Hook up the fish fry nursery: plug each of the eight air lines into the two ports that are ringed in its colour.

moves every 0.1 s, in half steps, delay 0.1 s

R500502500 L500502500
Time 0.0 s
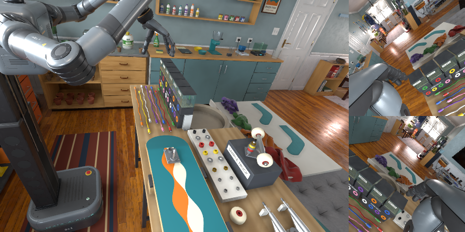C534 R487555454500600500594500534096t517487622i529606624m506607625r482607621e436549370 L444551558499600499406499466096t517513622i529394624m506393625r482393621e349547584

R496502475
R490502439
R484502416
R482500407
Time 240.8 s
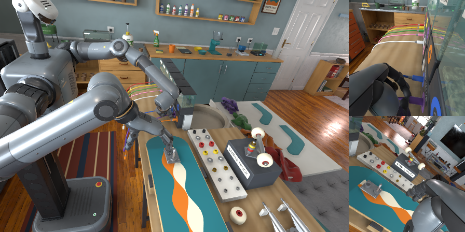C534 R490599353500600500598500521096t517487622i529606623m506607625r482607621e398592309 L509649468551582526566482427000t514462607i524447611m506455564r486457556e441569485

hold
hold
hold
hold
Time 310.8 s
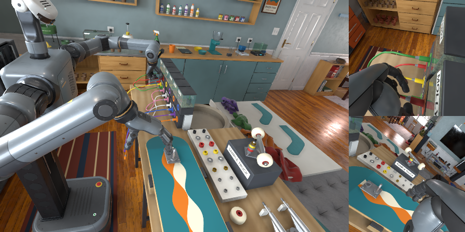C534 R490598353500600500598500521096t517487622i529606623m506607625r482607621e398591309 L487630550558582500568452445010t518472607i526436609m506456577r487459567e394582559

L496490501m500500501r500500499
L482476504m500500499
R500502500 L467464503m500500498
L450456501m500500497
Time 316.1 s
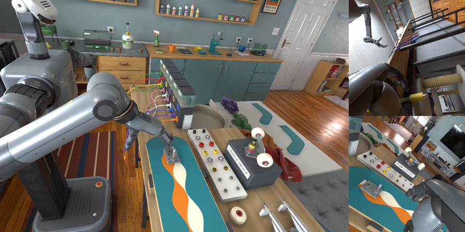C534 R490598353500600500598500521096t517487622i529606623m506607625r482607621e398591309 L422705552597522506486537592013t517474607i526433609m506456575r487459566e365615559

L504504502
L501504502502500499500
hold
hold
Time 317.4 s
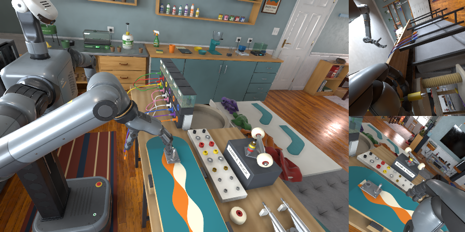C534 R490598353500600500598500521096t517487622i529606623m506607625r482607621e398591309 L423706552598521507486536592002t517468608i525444609m506456575r487459566e365616559

Lt500498500i500500499
Lt501497498i500505497m500500499
Lt502492496i500508495m500500497r500500497
Lt502489494i499512493
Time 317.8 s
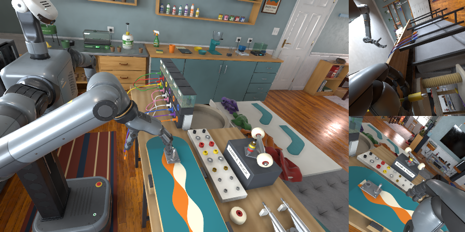C534 R490598353500600500598500521096t517487622i529606623m506607625r482607621e398591309 L423706552598521507486536592000t517466608i525446609m506456575r487459566e365616559

Lt502488494m500500497r500500497
Lt501492497i499508496m500500497r500500497
Lt502495498i500505497m500500497r500500497
Lm500500497r500500497
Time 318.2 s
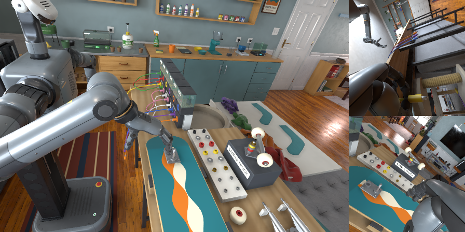C534 R490598353500600500598500521096t517487622i529606623m506607625r482607621e398591309 L423706552598521507486536592000t516465607i524449608m506456571r487459563e365616559

Lm500500497r500500497
L497498500m500500497
L488472497m500500497r500499498e497458512
L478442495501502502500
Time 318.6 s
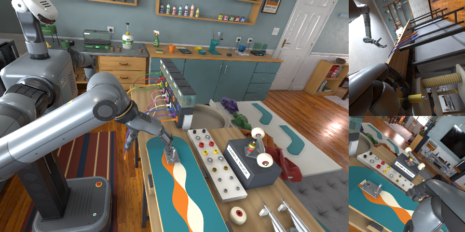C534 R490598353500600500598500521096t517487622i529606623m506607625r482607621e398591309 L422705552598521507486536592000t516466607i524448609m506456567r487459559e365616559

L475422494506508498500m500500497r500499498
L475416491511518494500t502494498i500506497m500499498r500499499
L484418492517528492500t502492497i499507496r500499499
L491424495522534493500t502491496i499508495
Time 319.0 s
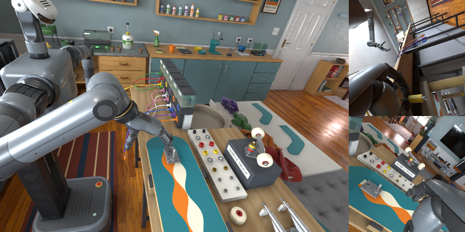C534 R490599353500600500598500521096t517487622i529606623m506607625r482607621e398591309 L418692551598521503490533594000t516466607i524448609m506456564r487458557e361599563

L498430497527540489500t502490496i499509495
L503434498528546488500t503489495i499510494
L506434498530548489500t503488495i499511493
L506434498531548488500
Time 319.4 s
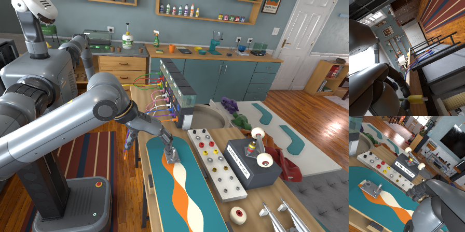C534 R490599353500600500598500521096t517487622i529606623m506607625r482607621e398591309 L416673548596515477521513597000t516465607i524449609m506455564r486457557e357584562

L506434498531548488500i499511493
L507434499531548488500
L509434498530548489500
L510434497530546489500
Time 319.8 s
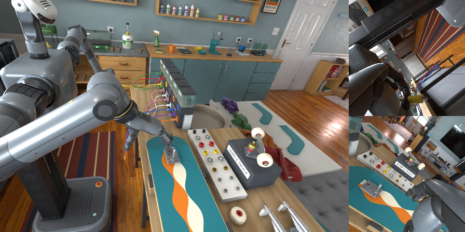C534 R490598353500600500598500521096t517487622i529606623m506607625r482607621e398591309 L417658547584516448554488583000t515465607i524449609m506455564r486457557e354572560

L515434496533544490500
L516438495535542490500t503490495i499510494
L522446493540536489500t503488495i499511493
L530452489544530491500t503492497i500508496
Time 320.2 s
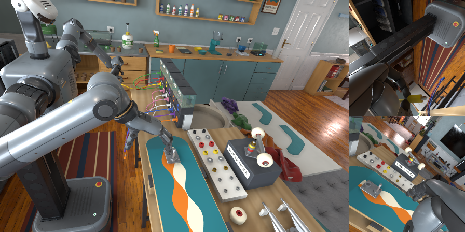C534 R490598353500600500598500521096t517487622i529606623m506607625r482607621e398591309 L419645545567524430574468560000t515465607i524449609m506455564r486457557e351564557

L536460484547524491500t503493497i500507496e478478482
L540466483549518491500t503494498i500506497e480484485
L545468482551516490500t503493497i500507496
L545470480553514489500i499506496
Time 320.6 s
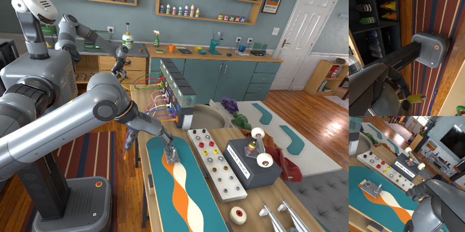C534 R490599353500600500598500521096t517487622i529606623m506607625r482607621e398591309 L426635542553547430580445524000t516465608i524449609m506455564r486457557e347560553

L545472480554514491500i499507496
L545472480554514491500t503492496i500508495
L545472480553514489500t502493497i499507496
L544474478554514491500t503492496i500508495
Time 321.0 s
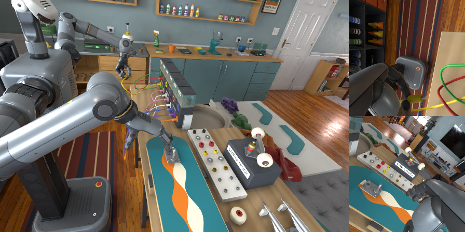C534 R490598353500600500598500521096t517487622i529606623m506607625r482607621e398591309 L436629538551568448576436491000t516466608i524449609m506455564r486457557e347558552

L544474478554514491500t503493497i500507496
L544476478554516491500i500506496
L544478478551514490500
L547480478551512490500t502492497i499507496
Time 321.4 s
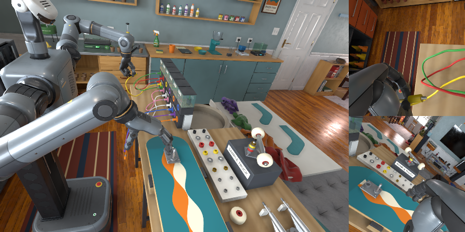C534 R490598353500600500598500521096t517487622i529606623m506607625r482607621e398591309 L444624534552580469569439461000t516466608i524449609m506455564r486457557e354561556

L549486479545512492500t503491496i500508495
L555494477538510493500t503490495i499509494
L563506476526506494500t503489495i499510493e599540506
L568518477518504496500t503488494i499511492e593534498
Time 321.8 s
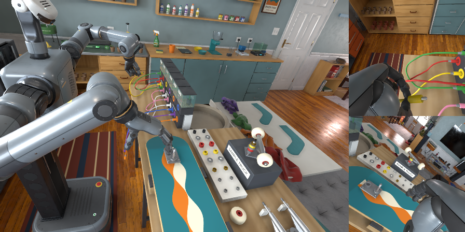C534 R490598353500600500598500521096t517487622i529606623m506607625r482607621e398591309 L456620530556583495559455433000t515465608i524449609m506455564r486457557e373571561

L572530478509502498500t503489495i499510494
L571536480504500499500t504488494i499511493
L567540485502500499500
L559544491
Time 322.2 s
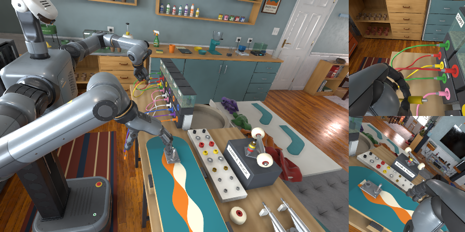C534 R490599353500600500598500521096t517487622i529606623m506607625r482607621e398591309 L472625525557582501557460428000t515465607i524449609m506455564r486457557e392579559

L544544498499498498500i499511493
L531540504
L519530505t503489495i499510494
L511520504t503493497i499507496m500500499
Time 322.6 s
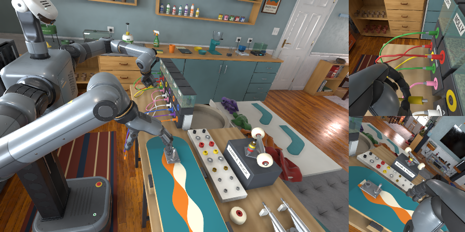C534 R490599353500600500598500521096t517487622i529606623m506607625r482607621e398591309 L483634524558582501558460429000t515465607i524449609m506455564r486457557e401585556

Lt503494498i500506497
hold
hold
hold
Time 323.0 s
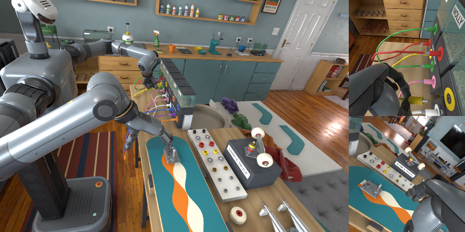C534 R490599353500600500598500521096t517487622i529606623m506607625r482607621e398591309 L484636524558582501558460429000t515466608i524449609m506455563r486457557e402586556

L516500508493494501500
L533498512489488499500
L532498511492488499500
L522500505494492499500t503492497i499507496m500500501
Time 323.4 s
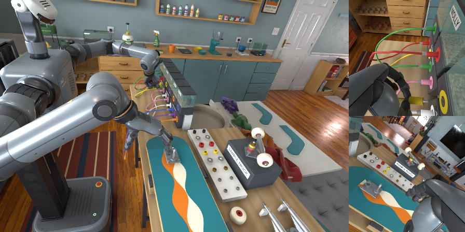C534 R490598353500600500598500521096t517487622i529606623m506607625r482607621e398591309 L486636525558582500560458432000t515466608i524449609m506455563r486457557e404587555

L514500504497496500500t503493497i500506496
L511500504
L510502503
L508502504
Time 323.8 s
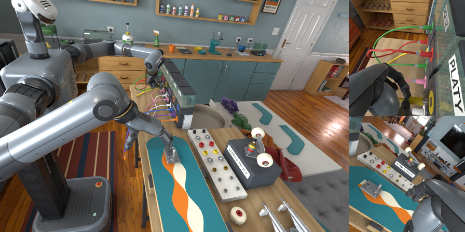C534 R490598353500600500598500521096t517487622i529606623m506607625r482607621e398591309 L491635527558582500564455437000t515466608i524449609m506455564r486457557e406587554

L505494503
L501484502
L500482503i499507496
L501484504t503492496i499508495
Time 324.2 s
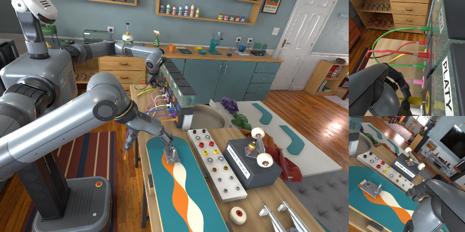C534 R490599353500600500598500521096t517487622i529606623m506607625r482607621e398591309 L492634527558582500564455437000t515465608i524449609m506455564r486457557e407587553

L502490503t503490496i499509494
L504494502t504489495i499511493
Li499512492
L504498499499500498500t504488494i499513491
